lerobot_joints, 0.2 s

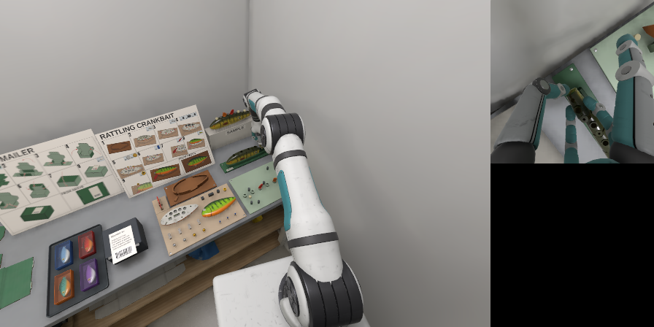R joints 5 65 50 -18 68 -105, 766 -132 71, -6 -29 -96, -30 92 -26, 32, tips 0 -21 145, 98 -32 140, 18 20 146, -17 18 146, -97 -31 141. Torso joints 699. Base. Camera 20 167 814, 63 -16 -76, -25 -97 0
{"j1.pos": 4.8, "j2.pos": 65.3, "j3.pos": 49.8, "j4.pos": -18.3, "j5.pos": 67.7, "j6.pos": -104.6, "grip.pos": 20, "thumb_x.pos": 0.0, "thumb_y.pos": -21.0, "thumb_z.pos": 144.8, "index_x.pos": 98.4, "index_y.pos": -32.1, "index_z.pos": 140.4, "middle_x.pos": 17.8, "middle_y.pos": 19.5, "middle_z.pos": 146.1, "ring_x.pos": -16.9, "ring_y.pos": 18.1, "ring_z.pos": 146.3, "little_x.pos": -97.2, "little_y.pos": -31.5, "little_z.pos": 140.7, "t1.pos": 698.5, "forward.pos": 0.0, "left.pos": 0.0, "turn_left.pos": 0.0}

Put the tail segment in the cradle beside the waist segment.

{"j1.pos": 4.4, "j2.pos": 65.3, "j3.pos": 51.0, "j4.pos": -18.6, "j5.pos": 66.3, "j6.pos": -103.6, "grip.pos": 11, "thumb_x.pos": 0.0, "thumb_y.pos": -21.3, "thumb_z.pos": 144.8, "index_x.pos": 98.7, "index_y.pos": -31.9, "index_z.pos": 140.3, "middle_x.pos": 13.9, "middle_y.pos": 18.9, "middle_z.pos": 145.1, "ring_x.pos": -13.1, "ring_y.pos": 17.5, "ring_z.pos": 145.4, "little_x.pos": -97.9, "little_y.pos": -31.6, "little_z.pos": 140.6, "t1.pos": 698.5, "forward.pos": -0.1, "left.pos": 0.1, "turn_left.pos": 0.0}
